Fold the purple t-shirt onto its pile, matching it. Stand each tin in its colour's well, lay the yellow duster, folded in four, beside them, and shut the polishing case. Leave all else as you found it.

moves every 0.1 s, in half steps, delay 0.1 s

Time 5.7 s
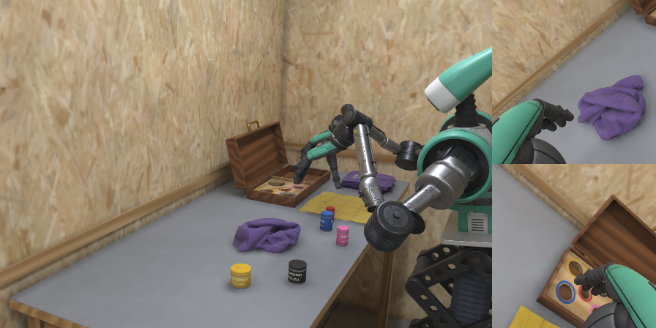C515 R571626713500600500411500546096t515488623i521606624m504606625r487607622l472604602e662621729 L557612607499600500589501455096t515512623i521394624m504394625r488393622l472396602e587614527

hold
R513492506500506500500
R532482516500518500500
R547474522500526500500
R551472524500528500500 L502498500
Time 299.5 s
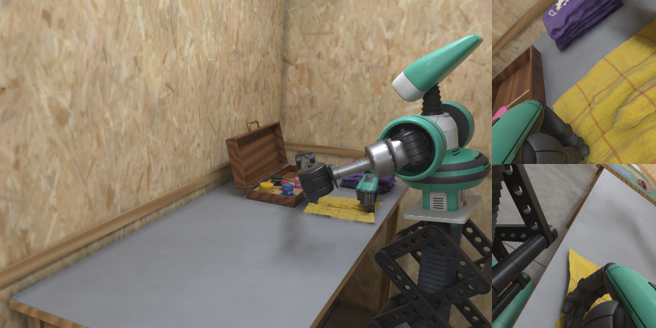C515 R626671709508600495451500413000t514544622i523556624m505555623r490543556l478542551e701611779 L572670731499600501462501408000t515452624i525453625m506452625r490460562l479461556e557617625

R500490500 L500490498r500500497l500500498
R500480498 L500480498t504467482m498516490l500500498
R500470498500498500500 L500472500r500499497l500499498
R500466498 L500468500502500500500l500499498
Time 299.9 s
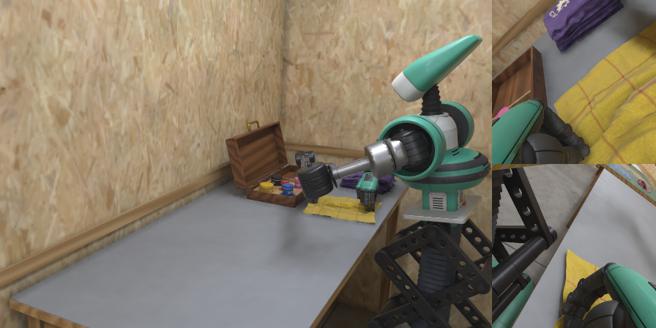C515 R626669709509600495451500413000t514544622i523555624m505555623r490543556l478542551e701610779 L572669730500600501462500408000t516452624i525453625m506454625r490460559l479460554e557616625

R498470498 L500470498
R498476498500500498500 L500476498r499499499l500499499
R500482498 L500482498t500502500i499499500m501498500r499498499
R500488500 L500488500t500505500i499497501m501496500r500500503l500501503
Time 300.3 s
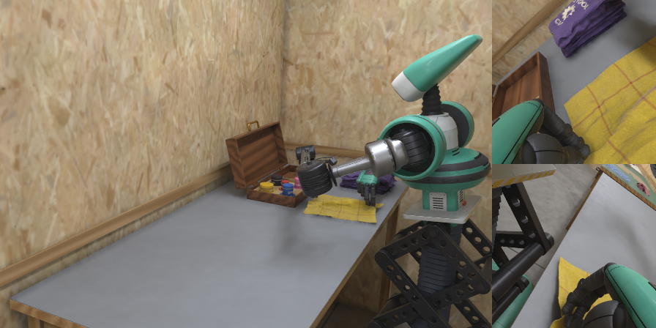C515 R625663709509600495452500412000t514544622i523555624m505555623r490543556l478542551e700609780 L572663730499600502462501408000t515452624i525453625m506454625r490459557l478459552e556614624

R500494500 Lr500501506l501502505
Li499500500m499498500r500501507l501502506
Lt500496498i499503499m499501499r500500503l501501503
Lt500499499i499502499m499500500r500499500l500500499
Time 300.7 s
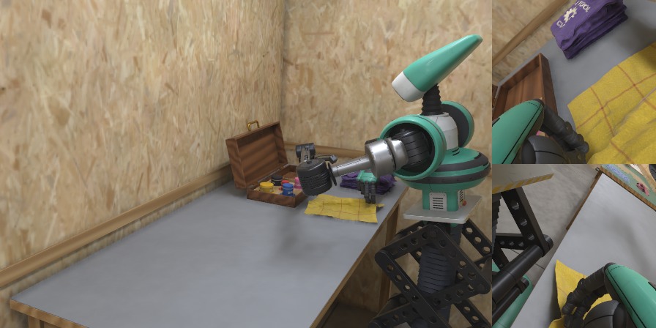C515 R625661709509599495452500412000t514544622i523555624m505555623r490543556l478542551e700608780 L572661730500600502462501408000t516455624i525449626m507450625r490459561l479460555e556614624

Lr500500499l500500499
hold
Lt501498499
L504506499502500502500t500503500i501498500m500495501
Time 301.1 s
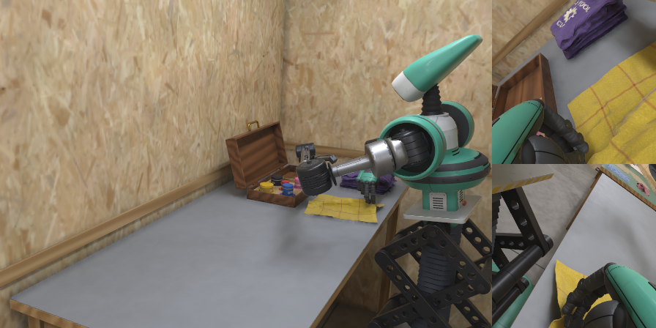C515 R625661709509599495452500412000t514544622i523555624m505555623r490543556l478542551e700608780 L572661730500600502462501408000t516455623i525449626m505451625r490459562l479460556e556614624

L508512497504500501500t500515501i501488501m500486501r500500502l500500502
L510512497t500524501i501480501m500474503
L510508497t500523500m500480500r500500502
L510508499t500514500i499487499m500488499r500500502l500500502
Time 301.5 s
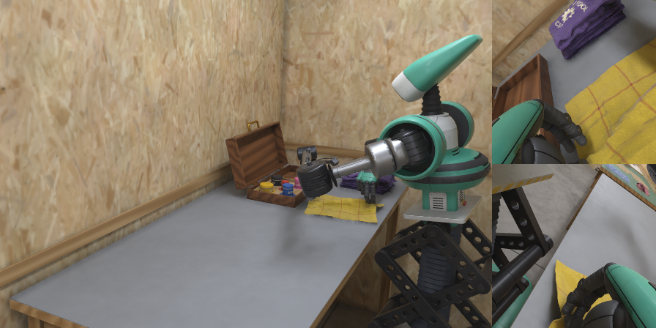C515 R625661709509599495452500412000t514544622i523555624m505555623r490543556l478542551e700608780 L573663730499600503462503408014t516467624i526439627m505437626r490459563l478461557e556615623

L508508499
L504508499
L502506500i499499500m501500500r500501501l501500501
L500506500t499499501i499500500
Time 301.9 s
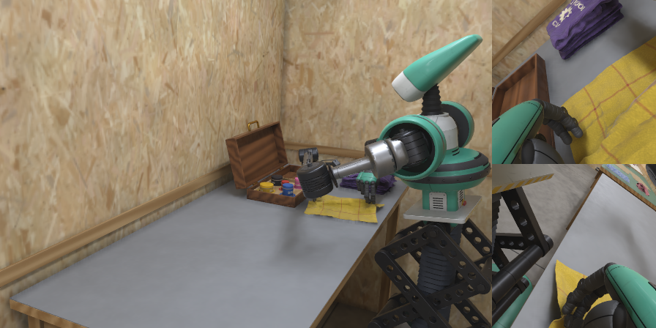C515 R625661709509599495452500412000t514544622i523555624m505555623r490543556l478542551e700608780 L574664730499600503462503408041t516481624i525426626m505425625r490459565l478461559e557616623

L500506500
L500508500
L500510500
L500512500
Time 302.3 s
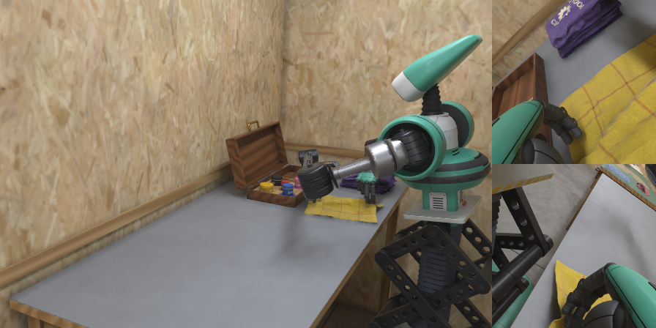C515 R625661709509599495452500412000t514544622i523555624m505555623r490543556l478542551e700608780 L574666730499600503462503408040t515480625i524426626m506425626r490460566l479461560e557616623

L500514500
L502516500
L502516498
L500510498
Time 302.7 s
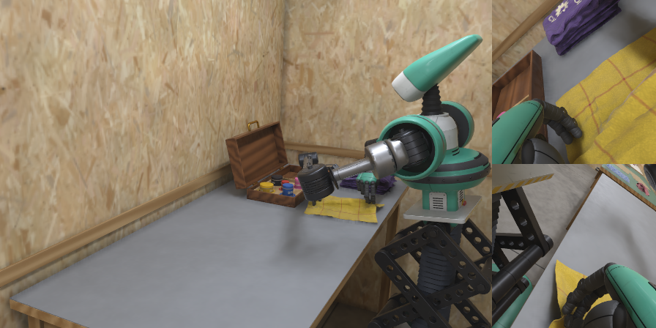C515 R625661709509599495452500412000t514544622i523555624m505555623r490543556l478542551e700608780 L574669730499600503462503408040t515480625i524426626m506425626r490460566l479461560e557617623

hold
L500502500
hold
Lt500501499
hold
L500504500
hold
L500504500
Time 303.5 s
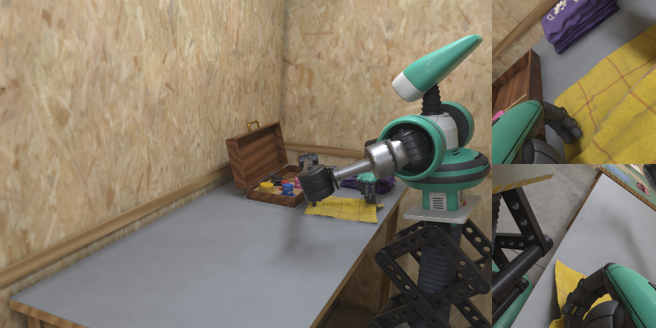C515 R625661709509599495452500412000t514544622i523555624m505555623r490543556l478542551e700608780 L574670730499600503462503408040t515481624i524426626m506425626r490460566l479461560e558618623

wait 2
L500506500
Lt500500501i500502500m500502500
Lt500498500
Lt501488498i499507498m500506498r500499498l500500498
Lt502478495i499511497m500511496r500500497
L500504500t502475494i499512497m500512496r500500497l501500497
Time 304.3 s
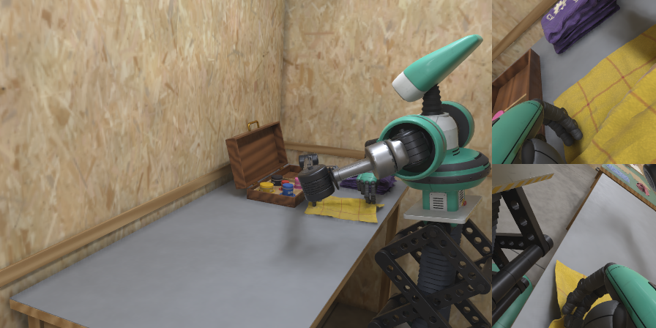C515 R625661709509599495452500412000t514544622i523555624m505555623r490543556l478542551e700608780 L574670730499600503462502408031t515476623i523431625m506430624r490460565l479461559e558618623

L500502500t502477493i499511498m499511497r500500497
L500502500t501489497i499508499r500500497l501500497
L500502500t500500501i500503500m500503501r500500497
L500504498t499506503i500501501m500499502r500500497l500500498
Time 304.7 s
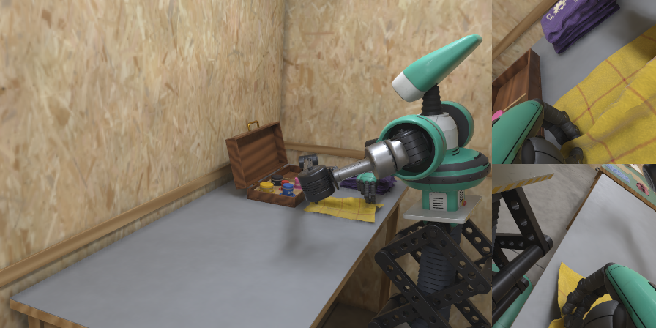C515 R625661709509599495452500412000t514544622i523555624m505555623r490543556l478542551e700608780 L574671730499600503462503408000t517454618i522441623m505441621r490460562l479461556e558618623

Lt499508504i501500501m501498502r500500497l500500498
L498506498t499508504m500499502l500500498
Lt500506502i501499501r500499498l500499498
Lm500500501r499499500l500499499
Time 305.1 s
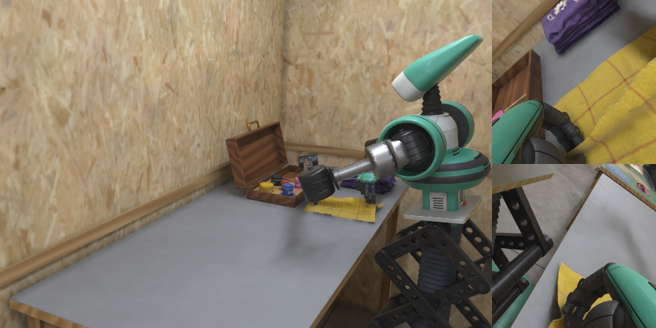C515 R625661709509599495452500412000t514544622i523555624m505555623r490543556l478542551e700608780 L574670730499600504462503408005t516461622i523442624m506440624r491460558l479460553e558618623

Lt499505501i500498501m500498500l500500501
Lt499507502i500495502m500496501r500500503l500500503
L500506498t499509502i500492501m500494501r500500507l501502504
Lt499510502m500494501l500501506
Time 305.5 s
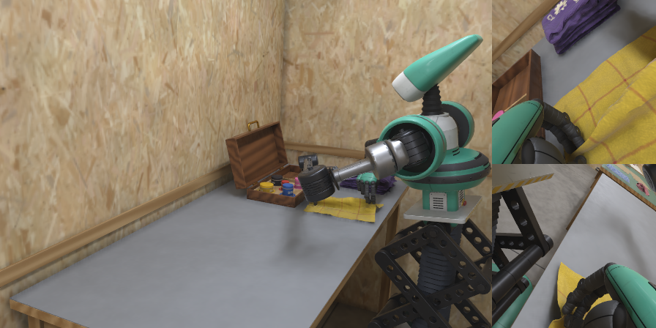C515 R625661709509599495452500412000t514544622i523555624m505555623r490543556l478542551e700608780 L574670730499600504462503408008t516463622i523442624m506439624r490460559l478460554e558618623

Lt500510502i501492501m501495501r500500504
Lt500506502i501497501m500500501r500500502
Lt500501501i500499501m500501500
Lt501494499i500504500m500504499r500500499l501500498
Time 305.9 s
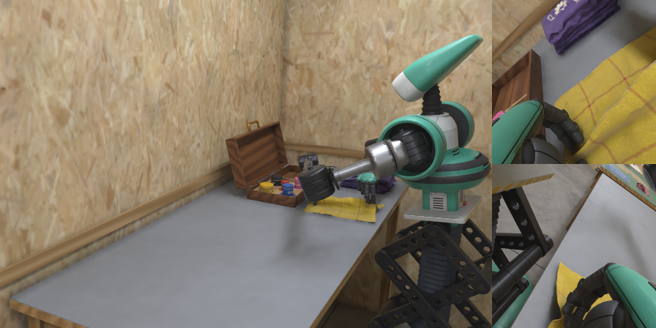C515 R626661709509599495452500412000t514544622i523555624m505555623r490543556l478542551e700608780 L574670730499600504462503408018t515467623i524434625m506435625r490460565l478461560e558618623

Lt501488496i499507498m500507497r500500497
L500506498t501487496i499508498m500507497l501499497
Lt502483494i499510497m499509497r500500497l501499497
L500504498t502485494i499508497m499507497r500500497
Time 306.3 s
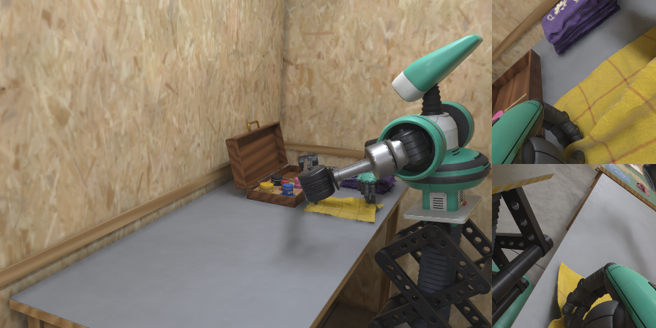C515 R625661709509599495452500412000t514544622i523555624m505555623r490543556l478542551e700608780 L574670730499600504462503408002t516458620i523440624m506441623r490460563l479461557e558618623

Lt502482491i499510496m499510496l500500498
L500506498t502481491i498512496m500509496r500500497l500500498
Ll500500498
Li498513496m500509497r500499497l500499498
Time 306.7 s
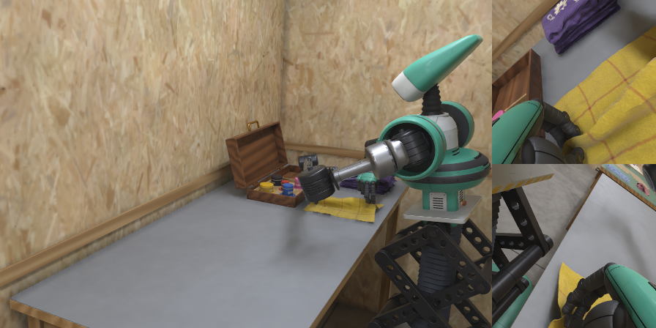C515 R625661709509599495452500412000t514544622i523555624m505555623r490543556l478542551e700608780 L574670730499600504462503408000t517454620i523441624m505445622r490460560l479460554e558618623

Lt502480490i498514495m500510496l500499498
hold
Lt502479489i498515495m500510495r499499499l500499499
Ll500499499
Lr500499499
Lt501478488i497515494m499511494r500499499
hold
L502506498r500499499
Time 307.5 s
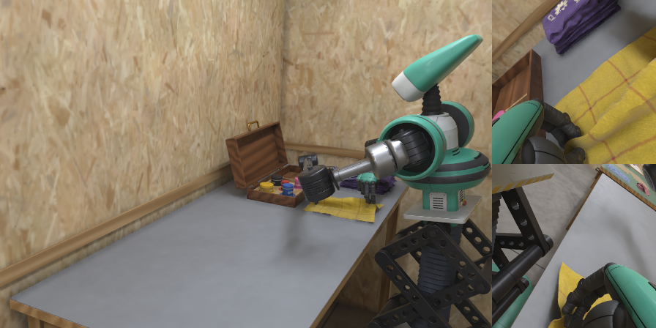C515 R625661709509599495452500412000t514544622i523555624m505555623r490543556l478542551e700608780 L574670730499600504462503408000t518454621i523441625m506446623r490458556l478458551e558618623

L500506498
Li498516494
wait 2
R500496498 L500500498t502477488
R500492498 L500492498
R498486498 L498476498
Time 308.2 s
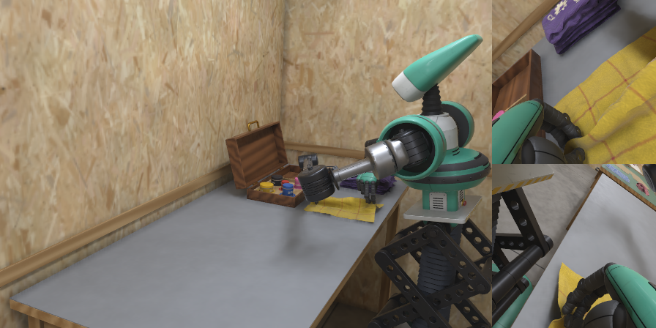C515 R625661709509599495452500412000t514544622i523555624m505555623r490543556l478542551e700608780 L574670730499600504462503408000t518454621i523441625m506446623r490457556l478458551e558618623

R498480496 L498460498
R497472494 L498448498500502502500
R497464492 L496444497
R495458493 L494440497500502500500
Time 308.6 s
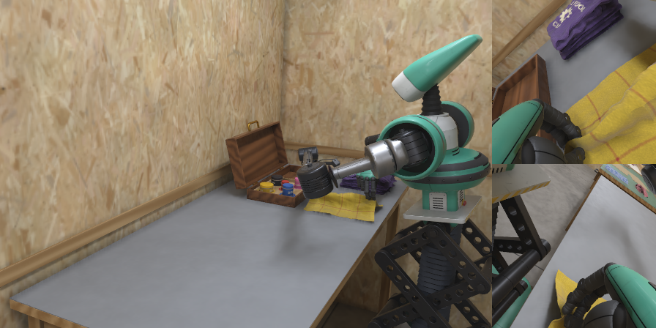C515 R625656708509599495452500412000t514544622i523555624m505555623r490543556l478542551e699607780 L574662729498600504461503408000t518454621i524441625m506446623r490457556l478458551e557616623

R493454493 L491442495500504498500
R493448491 L491440495
R493446489 L491440495500504500500
R490446487 L491440495502506500500
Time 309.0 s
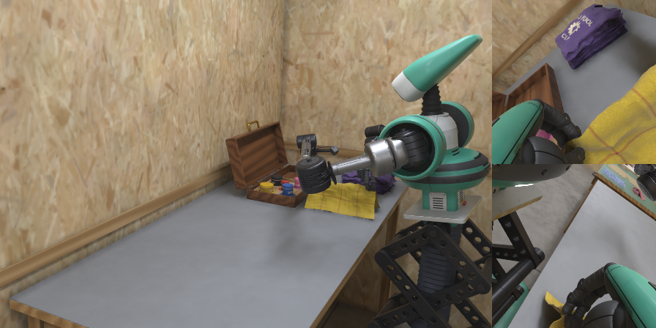C515 R623646706509599495452500412000t514544622i523555624m505555623r490543556l478542551e695606781 L572649728499600504459503409000t518454621i524441625m506446623r490457556l478458551e555611622

R488446487 L489444493502506500500e492474497
R484452484e460488503 L484450488502504498500
R479458478e452490502 L480456484
R474466471e443494499 L475464477500502500500
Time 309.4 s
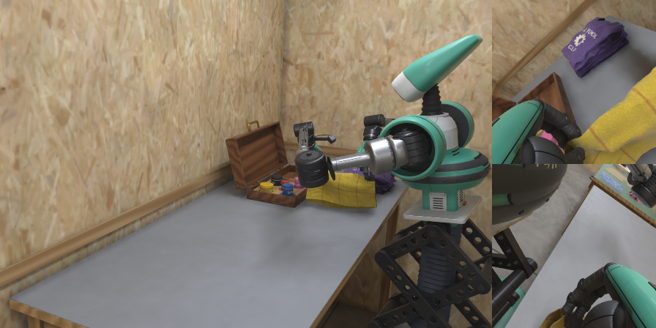C515 R621636703509599495452500412000t514544622i523555624m505555623r490543556l478542551e689604782 L569638727500600505456505410000t518454621i524441625m506446623r490457556l478458551e554606622

R470474468 L470472472500502500500
R465478462 L466478468
R461484461 L461484467
R457490463 L460490469
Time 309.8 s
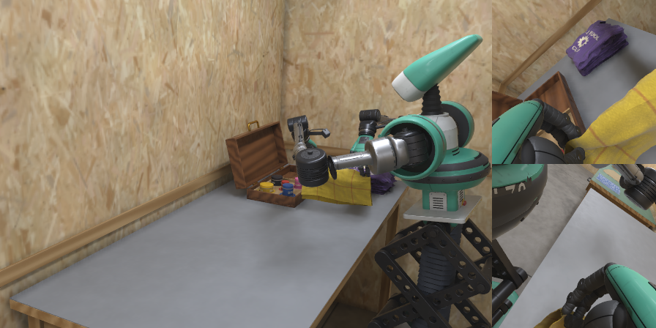C515 R615631697510599495452500412000t514544622i523555624m505555623r490543556l478542551e675603781 L564633722500600506455505411000t518454621i524441625m506446623r490457556l478458551e553604617

R456494469 L456494473
R453498478 L451500480
R450502484 L450504486
R445508493 L447510493
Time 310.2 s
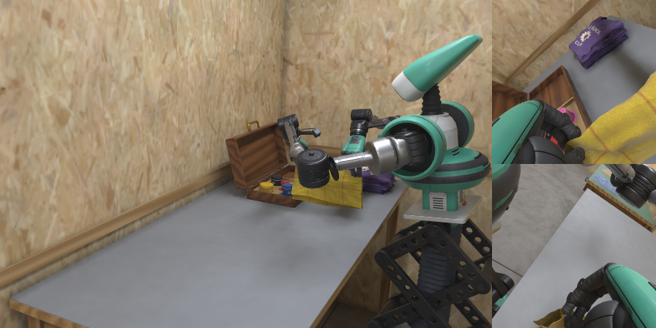C515 R604629690510599495452501412000t514544622i523555624m505555623r490543556l478542551e662604778 L554632716500600506455505411000t518454621i524441625m506446623r490457556l478458551e553604613

R445512497 L445512497
R449512498 L449514498
R457510497 L457512497
R469508498 L469508498
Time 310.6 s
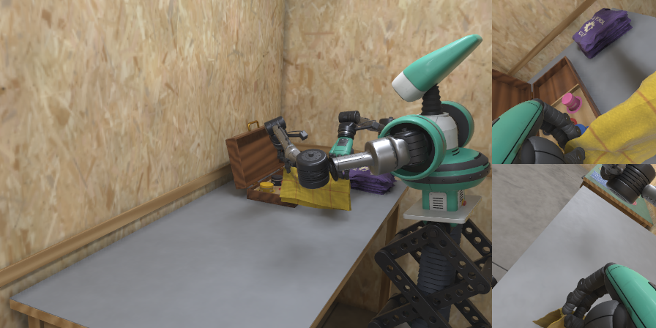C515 R595631690510599495452501412000t514544622i523555624m505555623r490543556l478542551e654605774 L544634715500600505455505411000t518454621i524441625m506446623r490457556l478458551e553604614

R482504498 L482504500
R492502499 L492502501
R498500500
hold
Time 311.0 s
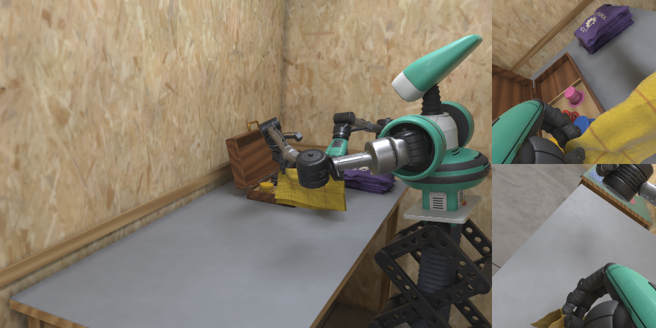C515 R590633689510599495452501412000t514544622i523555624m505555623r490543556l478542551e652606772 L539636715500600505455505411000t518454621i524441625m506446623r490457556l478458551e553605615

hold
hold
hold
hold
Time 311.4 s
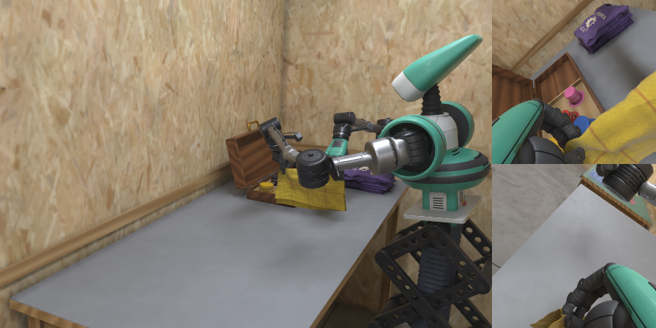C515 R590633689509599495452500412000t514544622i523555624m505555623r490543556l478542551e652606772 L539636715500600505455505411000t518454621i524441625m506446623r490457556l478458551e553605615

hold
R500502498 L500502498
R497506494 L497508494
R495514491 L495516491502500500500
R494522487 L494522485
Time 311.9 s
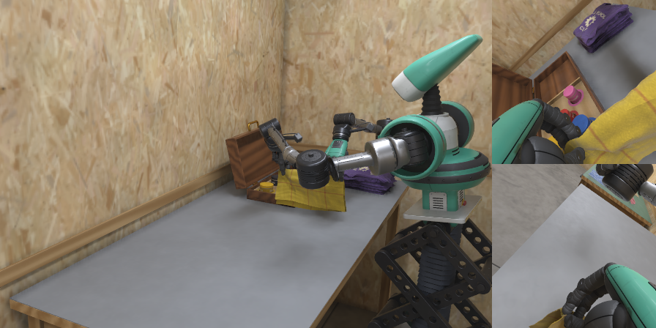C515 R589634689509599495452500412000t514544622i523555624m505555623r490543556l478542551e651606772 L539637714500600505455505411000t518454621i524441625m506446623r490457556l478458551e553605615

R492528481e491506493 L492528481504500498500e503506477
R491532477 L489532477504500498500
R489532475 L487534473506500497500
R487530473 L488530471506500497500
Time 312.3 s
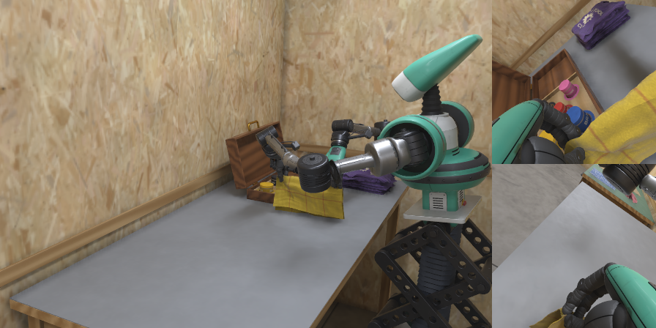C515 R588640685510599495452501412000t514544622i523555624m505555623r490543556l478542551e649608770 L537643710501600508455508411000t518454621i524441625m506446623r490457556l478458551e554606611

R486526470 L486528470508500497500
R486526468 L484524468508500497500
R484526468 L484524466507500495500
R484524466 L484522466509500495500
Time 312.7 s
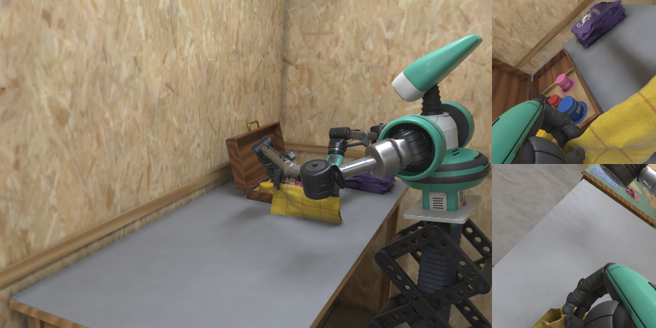C515 R584645679510599495452501412000t514544622i523555624m505555623r490543556l478542551e645611766 L534648704503599513456513411000t518454621i524441625m506446623r490457556l478458551e556610605

R484524466 L484522466509500495500
R484524468 L484522468509500495500
R486526468502500500500 L486524468509500495500
R486528468 L486524470509500495500
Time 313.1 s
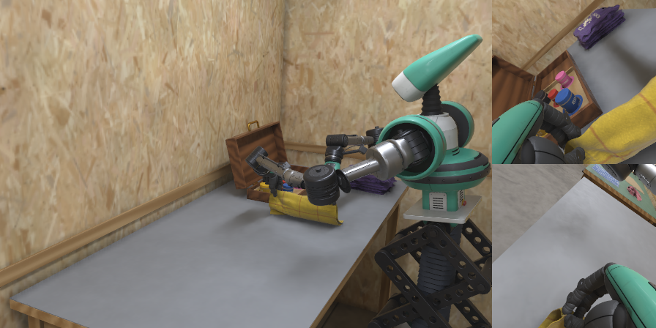C515 R581651672510599496452501412000t514544622i523555624m505555623r490543556l478542551e640613761 L530653698507598520456521413000t518454621i524441625m506446623r490457556l478458551e558612599

R484528468504500499500 L486524470510500497500
R484528470504500499500 L486524472510500497500
R486528470504500499500 L486524472509500495500
R486530470504500498500 L486524472509500495500
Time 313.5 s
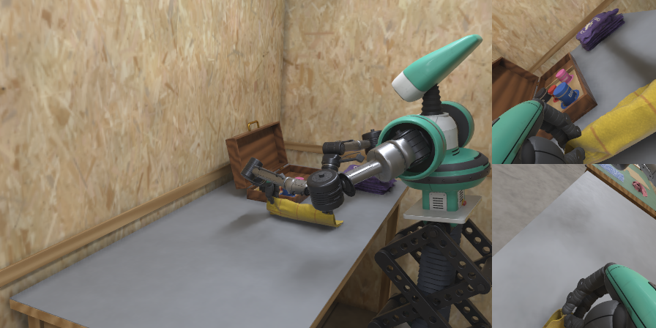C515 R578656666511599498452503412000t514544622i523555624m505555623r490543556l478542551e635615755 L528658692510596526457528414000t518454621i524441625m506446623r490457556l478458551e561614595

R486530470 L486524472509500495500
R484528470504500499500e480502468 L486524472509500495500
R486528470504500499500e480500468 L486524472509500495500
R486528470 L487524473508500497500
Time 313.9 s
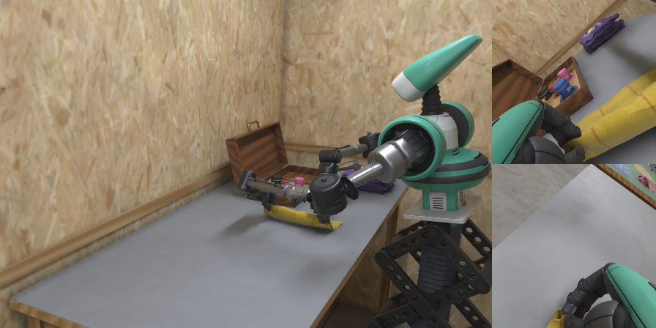C515 R574663659512599501452507412000t514544622i523555624m505555623r490543556l478542551e631616748 L525663686514593533458536417000t518454621i524441625m506446623r490457556l478458551e562617593

R488526471502500498500 L489522475506500497500
R489522477 L489516479506500497500e502502498
R492514485502500500500 L494512487
R495508491 L497506492502500500500
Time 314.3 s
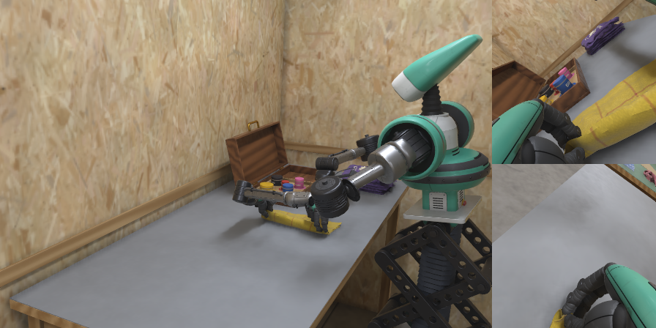C515 R572668654514599502452509412000t514544622i523555624m505555623r490543556l478542551e627617741 L522668681516591538459541418000t518454621i524441625m506446623r490457556l478458551e563619593

L499502496
Ri498487495
R502500500
Rm500487494
